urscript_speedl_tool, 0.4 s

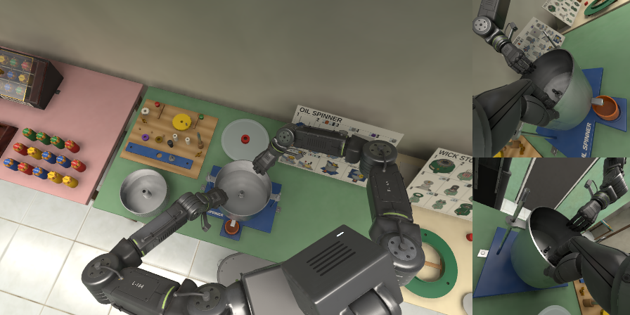R 147 1080 360, 1 100 -2, -76 -1 -65, 0, tips 12 36 103, 18 45 105, 3 44 105, -11 48 101, -23 49 91. L -24 1080 228, 1 100 0, -82 0 -57, 0, tips 13 -35 104, 18 -43 106, 3 -43 105, -11 -46 102, -23 -49 91. Base. Camera 2055, 3 93 36, 100 -3 0

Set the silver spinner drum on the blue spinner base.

speedl(in_tool([0.000, 0.000, 0.001, 0.00, 0.00, 0.00]), a=5) # right
rq_move(254) # right
set_thumb([-0.011, -0.091, 0.063]) # right
set_index([0.005, 0.057, 0.036]) # right
set_middle([-0.004, 0.032, 0.021]) # right
set_ring([-0.002, 0.011, 0.006]) # right
set_little([0.003, 0.007, 0.002]) # right
speedl(in_tool([0.000, -0.002, 0.002, 0.00, 0.00, 0.00]), a=5) # left
rq_move(254) # left
set_thumb([-0.018, 0.096, 0.073]) # left
set_index([0.007, -0.066, 0.042]) # left
set_middle([-0.004, -0.034, 0.022]) # left
set_ring([-0.002, -0.006, 0.004]) # left
set_little([0.001, -0.005, 0.002]) # left
set_base([0.000, 0.000, 0.000])
